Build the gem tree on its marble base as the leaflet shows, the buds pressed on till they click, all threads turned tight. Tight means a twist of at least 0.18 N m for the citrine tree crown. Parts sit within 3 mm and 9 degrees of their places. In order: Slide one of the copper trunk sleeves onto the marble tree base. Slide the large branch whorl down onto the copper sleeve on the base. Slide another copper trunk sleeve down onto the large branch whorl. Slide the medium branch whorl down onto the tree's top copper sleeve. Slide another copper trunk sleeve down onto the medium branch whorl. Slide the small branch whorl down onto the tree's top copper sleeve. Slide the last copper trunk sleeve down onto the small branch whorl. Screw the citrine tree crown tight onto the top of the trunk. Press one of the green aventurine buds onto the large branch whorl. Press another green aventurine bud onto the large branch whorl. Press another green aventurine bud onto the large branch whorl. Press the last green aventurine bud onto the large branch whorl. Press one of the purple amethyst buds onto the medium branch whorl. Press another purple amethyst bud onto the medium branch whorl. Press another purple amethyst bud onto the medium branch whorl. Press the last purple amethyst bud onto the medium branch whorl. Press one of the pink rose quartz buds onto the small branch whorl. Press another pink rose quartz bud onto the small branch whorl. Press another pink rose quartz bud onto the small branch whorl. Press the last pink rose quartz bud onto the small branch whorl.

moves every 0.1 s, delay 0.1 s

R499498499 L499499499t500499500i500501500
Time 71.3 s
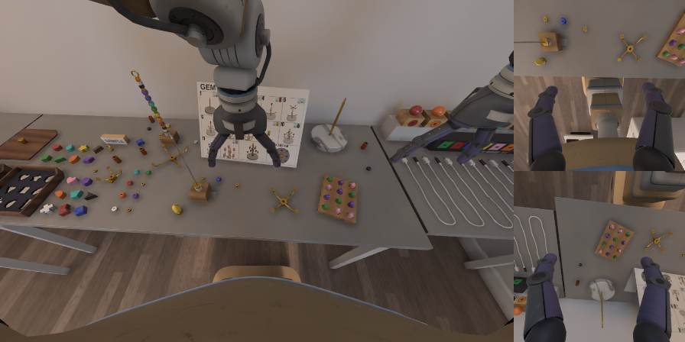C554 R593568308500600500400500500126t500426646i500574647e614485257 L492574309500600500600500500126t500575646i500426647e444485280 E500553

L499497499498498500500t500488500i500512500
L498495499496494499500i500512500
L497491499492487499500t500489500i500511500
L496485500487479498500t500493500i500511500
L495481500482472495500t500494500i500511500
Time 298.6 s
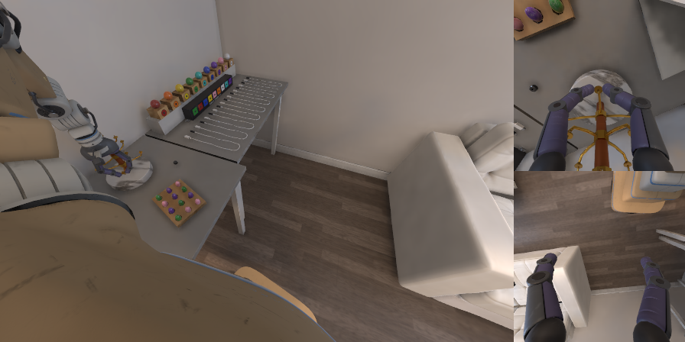C551 R621570245500600500415500553126t500426646i500574647e613486191 L375621348500600500418500443011t500512647i500485647e401506320 E532550

Lt500493496i500512495
Lt500492496i500513495
Lt500491496i500513495
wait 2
L501498499500499500500
L502498500500497500500
hold
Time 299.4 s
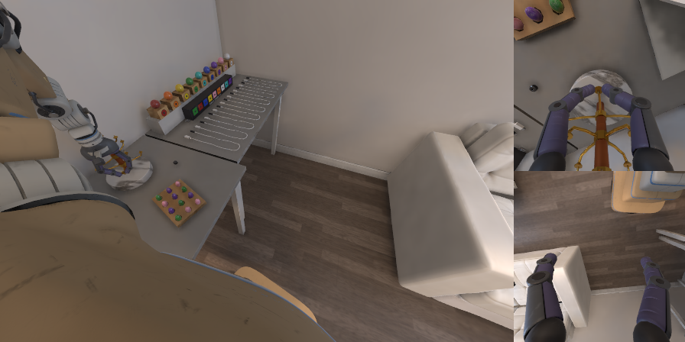C551 R621570245500600500415500553126t500426646i500574647e613486191 L375621348500600499419500442009t500512646i500486646e401506320 E532550

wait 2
Lt500496499i500507498
Lt500500499i500501500
Lt500502500i500498500
Lt500504500i500496500
Lt500510500i500491500
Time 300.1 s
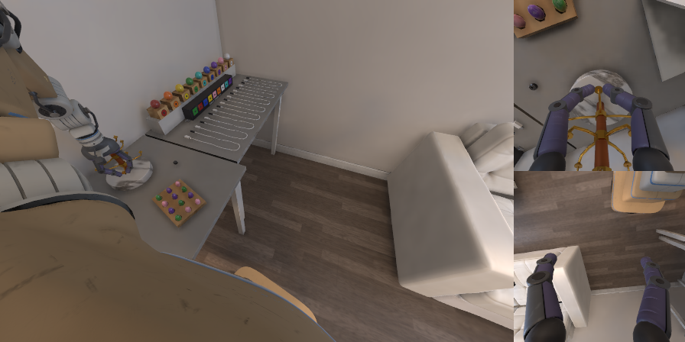C551 R621570245500600500415500553126t500426646i500574647e613486191 L375621348500600499419500441014t500514646i500484646e401506320 E532550

Lt500510500
Lt500506500i500495500
Lt500502500
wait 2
L500495499t500505500i500496500
L501490498501499500500
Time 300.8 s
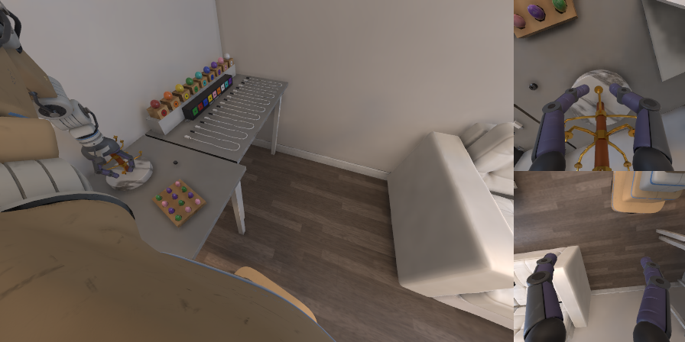C551 R621570245500600500415500553126t500426646i500574647e613486191 L375620348500600499419500441031t500524646i500476647e402506319 E532550

L504481497501498500500i500496500
L506473497500496500500t500501500
L508465497500492500500e517476495
L509460499500487500500e523474495
L508457506500483500500e521477494
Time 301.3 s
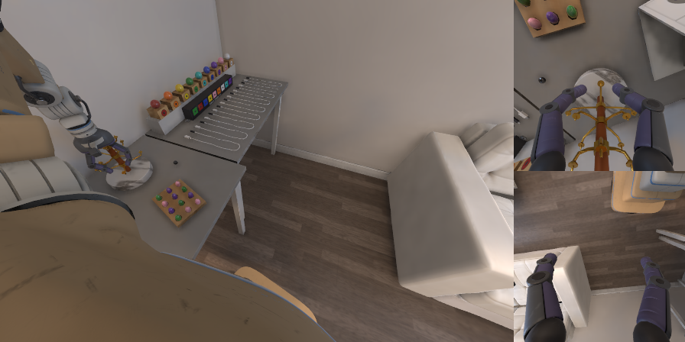C551 R621570245500600500415500553126t500426646i500574647e613486191 L378605348500600501427500431039t500528646i500472647e409494316 E532550

L504456513500478500500e516482494
L497459520500475500500e508490496
L491461525500472500500
L484465525500468499500
L478469522500466499500
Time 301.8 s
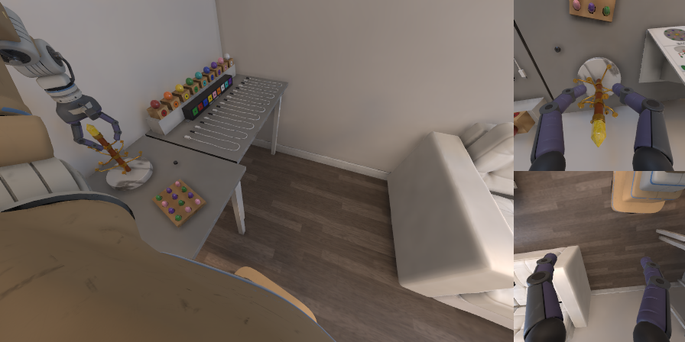C551 R621570245500600500415500553126t500426646i500574647e612486191 L375584359500600500469500405039t500528646i500472647e411489313 E532550

L475475515500468500500
L475481509500472500500
L480488503500479500500
L486492499501487501500
L493496498501494501500
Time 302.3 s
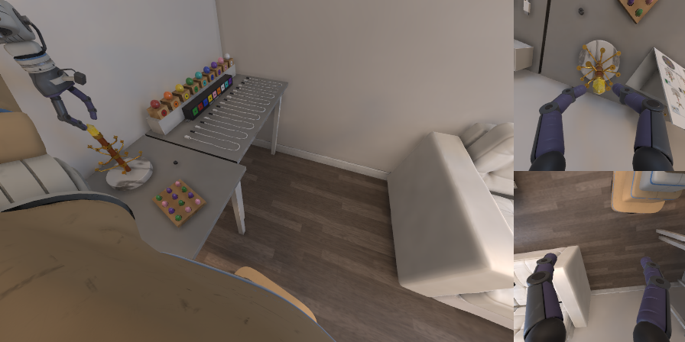C551 R621570245500600500415500553126t500426646i500574647e613486191 L365576364500600500512500401039t500528646i500472647e404495313 E532550

hold
hold
hold
L501501499
L501504498
